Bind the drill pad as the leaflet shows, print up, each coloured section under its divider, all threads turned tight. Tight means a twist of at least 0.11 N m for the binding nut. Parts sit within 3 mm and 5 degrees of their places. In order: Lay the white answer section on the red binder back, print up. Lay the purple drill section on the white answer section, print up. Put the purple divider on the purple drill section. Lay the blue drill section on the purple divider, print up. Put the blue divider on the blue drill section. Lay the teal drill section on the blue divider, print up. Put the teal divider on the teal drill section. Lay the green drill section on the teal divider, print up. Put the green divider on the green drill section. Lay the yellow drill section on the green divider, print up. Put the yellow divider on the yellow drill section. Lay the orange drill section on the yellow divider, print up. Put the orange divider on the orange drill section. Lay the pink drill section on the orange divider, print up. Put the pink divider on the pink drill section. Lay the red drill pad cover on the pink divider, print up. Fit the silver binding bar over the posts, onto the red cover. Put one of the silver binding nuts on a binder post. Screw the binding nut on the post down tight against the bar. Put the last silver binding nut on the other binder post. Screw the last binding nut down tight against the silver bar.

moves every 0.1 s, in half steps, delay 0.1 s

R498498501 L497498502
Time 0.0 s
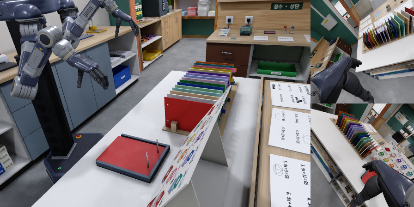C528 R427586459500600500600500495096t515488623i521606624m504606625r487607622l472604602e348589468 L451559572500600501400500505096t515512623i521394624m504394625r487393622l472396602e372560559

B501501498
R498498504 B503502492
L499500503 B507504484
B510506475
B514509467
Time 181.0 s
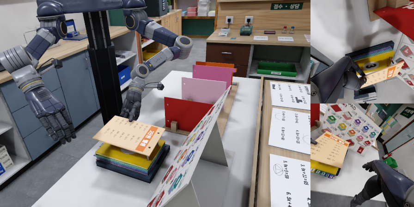C528 R421591388500600500578500437096t515488623i521606624m504606625r487607622l472604602e359561465 L468611425490499400521402499000t515460623i517448625m507455562r490457555l478458551e527571531

L499498503
hold
hold
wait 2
L499506503500504496500
L499512503500508493500
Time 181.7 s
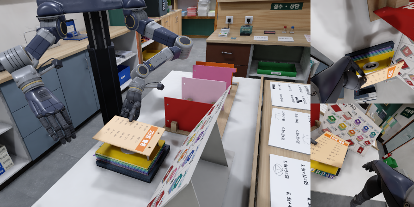C528 R421591388500600500578500437096t515488623i521606624m504606625r487607622l472604602e359561465 L468611425489499401520402499000t515460623i517448625m507455562r490457555l478458551e527571531

L499516503501508495500
L498516504500506496500
L498512504t507472486
L499510503500500500500
L501512502
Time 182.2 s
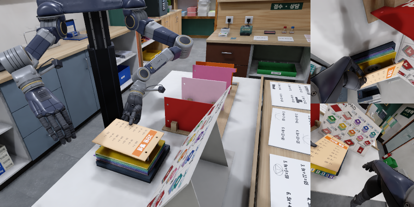C528 R421591388500600500578500437096t515488623i521606624m504606625r487607622l472604602e359561465 L468615425485500401516401498000t515460624i517448625m507455562r490457555l478458551e527570531

L498514501501500502500
L498516501503500501500
L499516503503500501500
L499512503503500501500
L501506502501500502500
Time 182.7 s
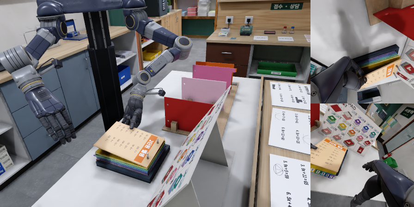C528 R421591388500600500578500437096t515488623i521606624m504606625r487607622l472604602e359561465 L468620425485502401517402495000t516461624i517448625m507455562r490457555l478458551e526571530

L501502502501500502500
L499500503
hold
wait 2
Lt503485494i503515494
Lt501500500i500501500
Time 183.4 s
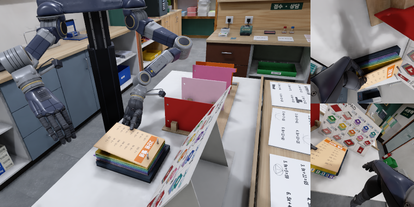C528 R421591388500600500578500437096t515488623i521606624m504606625r487607622l472604602e359561465 L468620425485503401518402494000t516461624i517448625m507455562r490457555l478458551e526571530

Lt500502500i499499500
L501500502t500503500i498498499
Lt500503499i499497499
Lt500504500i499494500m500500502r500501502l500501501
Lt500504500i499492500m500501507r501504503l501503503
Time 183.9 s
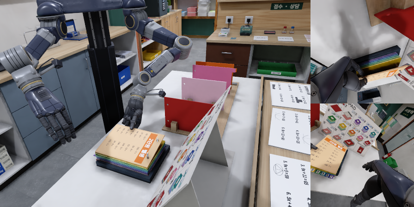C528 R421591388500600500578500437096t515488623i521606624m504606625r487607622l472604602e359561465 L468620425485503401518402495000t516465624i517447624m507455563r490457555l478458551e526571530

Lt499502501i498491501m500501505r500501505l500501504
L500502504t500500501i498490502m500502505r500501504l501501503
L501504506i498489502m500502504r500500506l501501505
L505506516t500499500i498489502r500501505
L509506527i498489502m500500502r500500504l500500504
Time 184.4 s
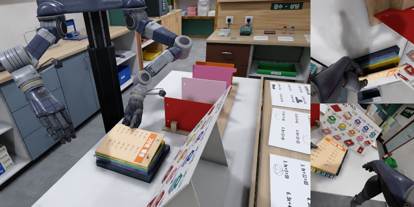C528 R421591388500600500578500437096t515488623i521606624m504606625r487607622l472604602e359561465 L468620426485502401518402495001t515467625i516443624m507458571r490460563l479461557e527571531

L512490532i498489502m500499502
L514462531501498502500l500500501
L520430530504492507500i500499500e528456516
L526400529511484514500i501505500m499499501e533432513
L539386535518476522500i501507499e534418519
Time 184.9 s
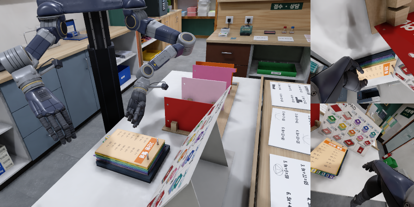C528 R421591388500600500578500437096t515488623i521606624m504606625r487607622l472604602e359561465 L473610434489505401522403493007t515467624i515432626m507457573r490460566l478461560e534562537

L556388548523468531500i501507499e537412539
L575410565527460538500
L591440576533454543500
L600466583535450547500
L604482585536448549500
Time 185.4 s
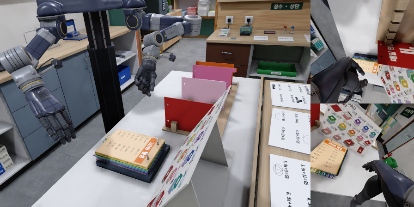C528 R421591388500600500578500437096t515488623i521606624m504606625r487607622l472604602e359561465 L493588450518531407556419483004t515467624i516440625m506457574r490460566l478461560e542545556

L605490587533446548500
L606492589533444548500e496500593
L605492591533444548500e491496584
L603492592532444546500e488494574
L601494593532444546500e486492564
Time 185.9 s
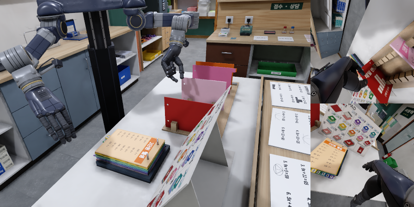C528 R421591388500600500578500437096t515488623i521606624m504606625r487607622l472604602e359561465 L523587475535569437590456501003t515467624i516440625m506457574r490460566l478461560e541545581

L601494596529442546500e485492553
L600494599529440546500e484490549
L597494601531442545500e487486538
L595496602530442543500e490486527
L594496605529440541500e492484521
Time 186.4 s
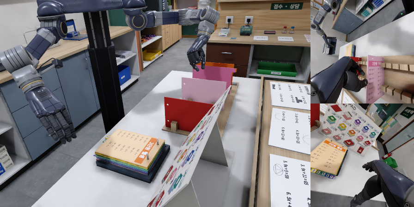C528 R421591388500600500578500437096t515488623i521606624m504606625r487607622l472604602e359561465 L549587502522595477589489543003t515467624i516440625m506457574r490460566l478461560e537542594

L592498606529442541500e494484513
L590498605528444539500e500486500
L581500598526448536500e508488486
L571506588523454531500e511494480
L556516571518464527500e510500473
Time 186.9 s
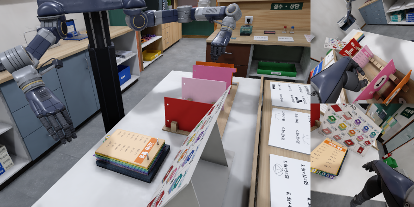C528 R421590388500600500578500437096t515488623i521606624m504606625r487607622l472604602e359561465 L573587531489599506557502582003t515467624i516440625m506457574r490460566l478461560e537539595

L539526551513474518500e513508471
L523526531511484510500e509512476
L511518514
L503508505503498501500
hold
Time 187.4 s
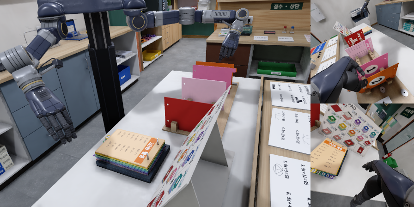C528 R421591388500600500578500437096t515488623i521606624m504606625r487607622l472604602e359561465 L580593541475596511542500591003t515467624i516440625m506457574r490460566l478461560e539542590

L497500502
hold
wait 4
L496498500
hold
L496498500
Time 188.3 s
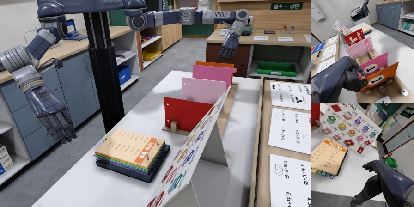C528 R421591388500600500578500437096t515488623i521606624m504606625r487607622l472604602e359561465 L580594541475596512541499591003t515467624i516440625m506457574r490460566l478461560e539542590

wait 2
L497504502
L497512502
L497520502498498501500
L498526501
L499522503
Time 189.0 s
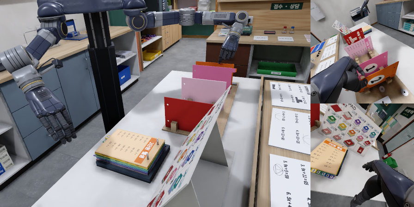C528 R421591388500600500578500437096t515488623i521606624m504606625r487607622l472604602e359561465 L580597541474596511541500591003t515467624i516440625m506457574r490460566l478461560e539544590

L498516501
hold
L497500502
L497498502
hold
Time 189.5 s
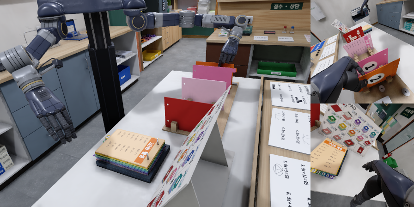C528 R421591388500600500578500437096t515488623i521606624m504606625r487607622l472604602e359561465 L580600541474596511541500591003t515467624i516440625m506457574r490460566l478461560e539546590

Lt500496500i500503500
Li500504500
Lt500495500i500504500
Lt500495500i501504500
Lt500495500i501504500
Lt500495500i501504500
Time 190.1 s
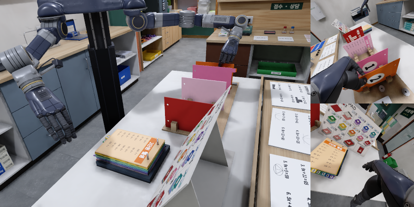C528 R421591388500600500578500437096t515488623i521606624m504606625r487607622l472604602e359561465 L580600541474596511541500591000t515461625i516445626m506457574r490460566l478461560e539546590

Lt500496499i500504499
Lt501488495i502512495m500500498r500500498l501500498
Lt502480491i503520491m501500497r500500497
Lt503478490i504521490m501500497l501500497
Lt502478490m500500497r500500497
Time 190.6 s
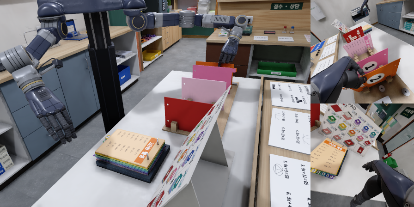C528 R421591388500600500578500437096t515488623i521606624m504606625r487607622l472604602e359561465 L580600541474596511541500591000t516458624i518447625m507456571r490460563l479461557e539546590

L497492502i503521490m500500497r500500497l501500497
L497484502m500500497
L498464501m500500497r500500497l500500498
L498442501499502498500m500500497l500500498e500466500
L496416500497506495500
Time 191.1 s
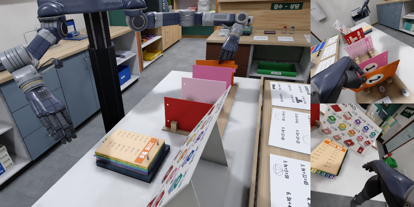C528 R421591388500600500578500437096t515488623i521606624m504606625r487607622l472604602e359561465 L580593541475596511541500591000t515458624i516447625m506456567r490460559l479461554e538542591

L493394500497510490500m500500497r500499498l500499498
L485380495493518483500e491442512
L476374486488528475500e489432513
L463374473484540465500t504479491m500499498r500499499l500499499e482436517
L450378462483548459500e485454514
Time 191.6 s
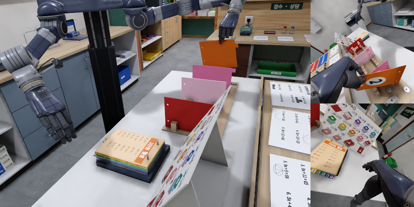C528 R421591388500600500578500437096t515488623i521606624m504606625r487607622l472604602e359561465 L577562538497600505560498580000t514458624i516447625m506456563r490459557l479460552e535526595

L437388449480552454500e492478510
L426404437476556451500r499499499l500499499e499506503
L419426429475558450500e503510498
L415450422475558450500e504506495
L413480419476556451500e510524489
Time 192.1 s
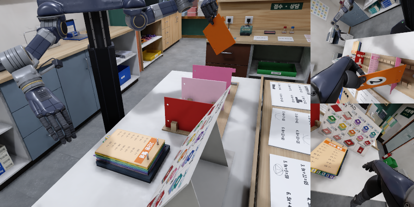C528 R421591388500600500578500437096t515488623i521606624m504606625r487607622l472604602e359561465 L559538519538589474587475542000t514458624i516447625m506455562r490458556l478458550e534524597

L410508418475556454500e517542481
L412530417474556455500e515546482
L415546418474558455500e515550475
L416560420476556456500e517558469
Re502496499 L415568418475556457500e515560466
